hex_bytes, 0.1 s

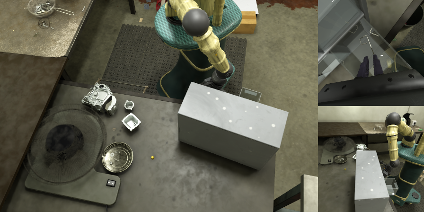R 145 1274 694, -32 92 -22, -59 -1 81, 14. Camera 1321, -6 88 47, 100 7 0

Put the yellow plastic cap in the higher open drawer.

8A485479F7EC80784CDF5
